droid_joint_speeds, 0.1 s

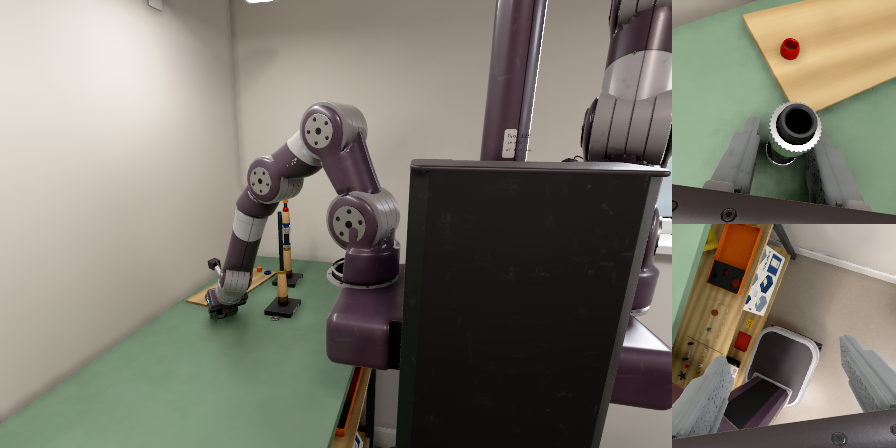R joints 27 -17 17 139 38 45 96, 286 -193 288, 24 36 -90, 51 -84 -20, 94. L joints 72 22 89 47 138 28 19, 268 617 20, 49 52 -70, 72 -69 0, 41. Torso joints 796. Base. Camera -539 104 504, 94 21 -25, 22 -98 0

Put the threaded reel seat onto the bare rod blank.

[0.00, 0.00, 0.00, 0.00, 0.00, 0.00, 0.00, 0.00, 0.00, 0.00, 0.00, 0.00, 0.00, 0.00, 0.00, 0.83, 0.000, 0.000, 0.000, 0.00]
